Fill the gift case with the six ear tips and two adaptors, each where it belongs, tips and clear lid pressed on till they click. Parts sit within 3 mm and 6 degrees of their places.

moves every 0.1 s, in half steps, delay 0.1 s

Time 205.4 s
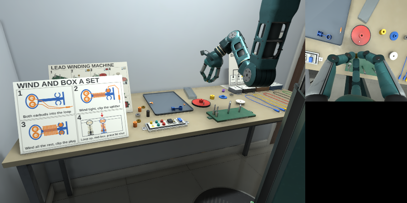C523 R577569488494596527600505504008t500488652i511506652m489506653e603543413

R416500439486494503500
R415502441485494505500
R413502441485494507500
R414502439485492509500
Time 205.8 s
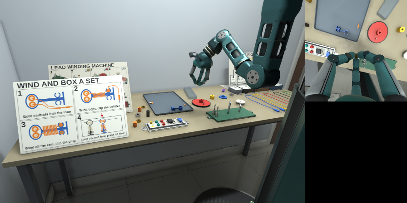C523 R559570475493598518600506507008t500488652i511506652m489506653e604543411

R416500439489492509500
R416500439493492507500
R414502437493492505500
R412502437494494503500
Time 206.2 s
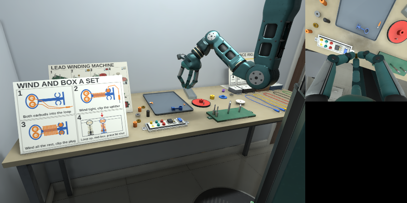C523 R541570462488599511599511512008t500488652i511506652m489506653e604543413

R414502439494494499500
R413502441492494495500
R411502441491494493500
R412506439493494491500
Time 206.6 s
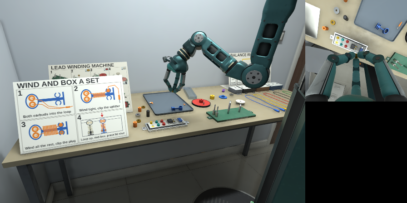C523 R523570449490599505598509516008t500488652i511506652m489506653e596543418

R414512439493496489500
R421520444495496489500
R442530460497496492500
R466536475497498494500
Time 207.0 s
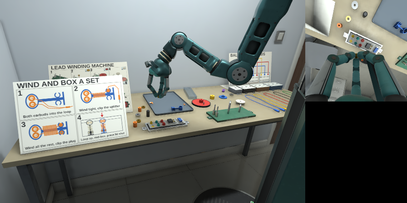C523 R505574437498600501598502519008t500488652i511506652m489506653e582540421

R485528490
R496516498
hold
R502504500
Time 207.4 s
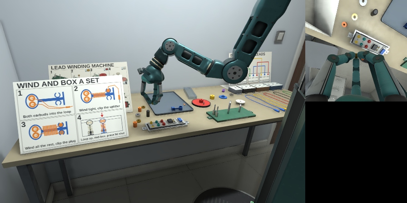C523 R503579434500600500598500519008t500488652i511506652m489506653e581540421

hold
hold
hold
R500508500e500508500
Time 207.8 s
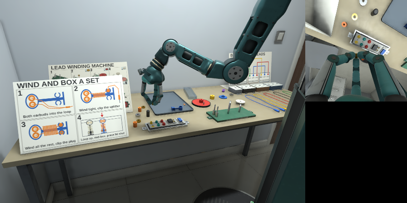C523 R503579434500600500598500519008t500488652i511506652m489506653e581540421

R500522500e498522500
R500538500e500536500
R500550500e502542500
R500550500e502544500
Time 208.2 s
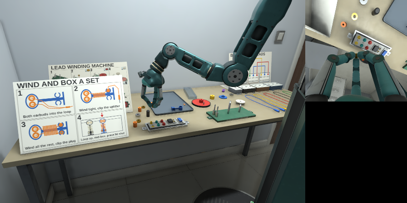C523 R503585434500600500598500519008t500488652i511506652m489506653e581546421

R500546500e500544500
R500542500e500544500
R500542500e500544500
R500544500e500544500
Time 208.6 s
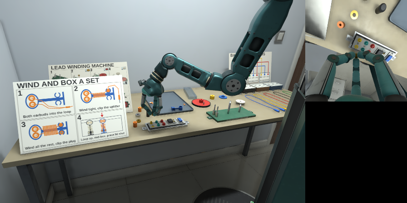C523 R503594434500600500598500519008t500488652i511506652m489506653e581553421

R500542500e500544500
R500534500e498542500
R500520500e496530502
R500506500
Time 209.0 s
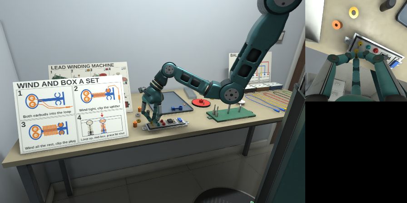C523 R503603434500600500598500519008t500488652i511506652m489506653e581563421

hold
hold
hold
hold
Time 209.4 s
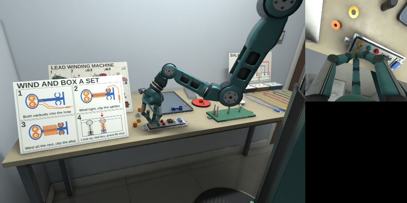C523 R503603434500600500598500519008t500488652i511506652m489506653e581564421

R500506500
R502512502502498500500
R502510502
hold
hold
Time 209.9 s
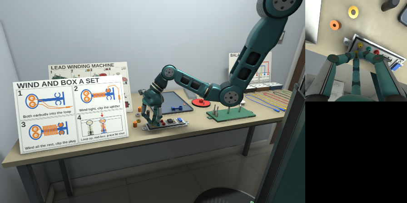C523 R503605435500600501598500520008t500488652i511506652m489506653e582564420

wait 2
R500502498498502498500
R500504496
R500506496
R500506498
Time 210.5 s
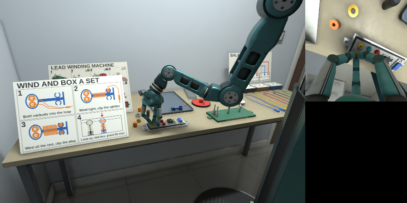C523 R503605434501600500598499519008t500488652i511506652m489506653e581564421

R500504500
R500504502
Ri498498499
R500504500i498498499
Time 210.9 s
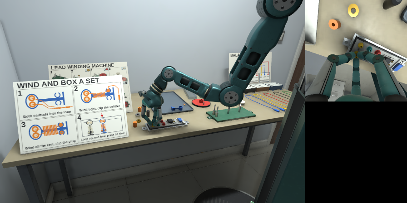C523 R503606434501600500598499519007t500489652i510506652m489506652e581564420

Ri498498499
Ri498498499
hold
hold
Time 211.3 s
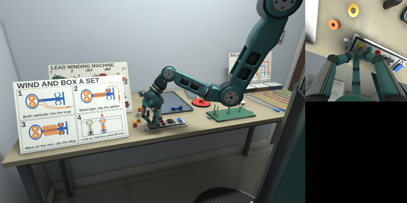C523 R503606434501600500598499519007t500489652i510506652m489506652e581564420

Rt500505498i494495497m506496497
Rt500509496i489492493m512493494
R500506500t500513493i484489489m516490489
R500510500i484489489m515490490
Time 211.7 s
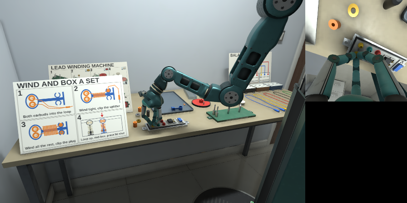C523 R503606434501600500598499519004t500491651i509505652m491505652e581564420

R500512500i484489490
R502514500i484489489m513492492
R500518500i485489490m512493493
R500520500i484489490
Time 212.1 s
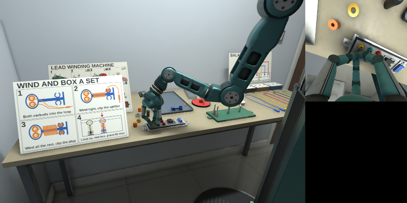C523 R503608434500600500598500519001t500492651i509505651m493504650e582564420

R500518500i484489489
R502518500i484491490m514492491
hold
hold
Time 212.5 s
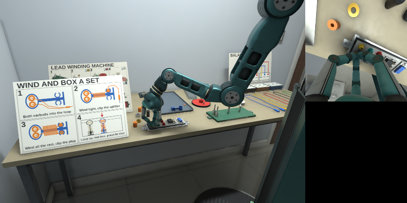C523 R502608434500600500598500519001t500492651i509505651m493504650e582564420

R502510500
R502504500t500507496i488493493m510494494
Rt500503499i496498498m504498498
Rt500499500i501500500m499500500
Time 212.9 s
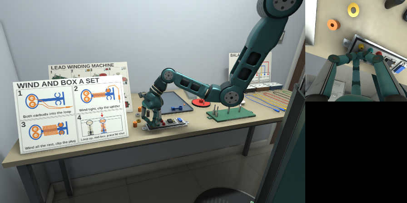C523 R502608434501600500598500519002t500491651i509505651m493504650e582564420

Rt500499500i501501500m499501500
Rt500498500i501501500m498501500
Rt500498500i501501500m498501500
hold
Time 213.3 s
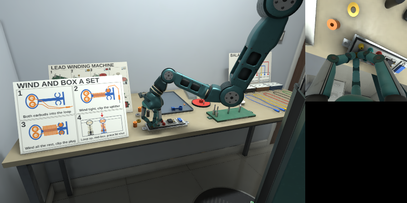C523 R503608434501600500598500519007t500489651i511507652m491505650e582564420

Ri501501500
R500498500t500499499
R500484500t500500499
R500472502
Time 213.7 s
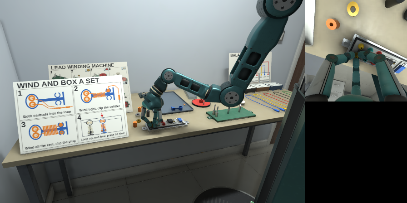C523 R503608434501600500598499519010t500487651i513507652m490506651e582564420

R500478502t500499500m499500500
Rt500498501i501500500m498501501
Rt500497502m497502502
Rt500499502i499499501m499500502
Rt500503501i497498501m502499501
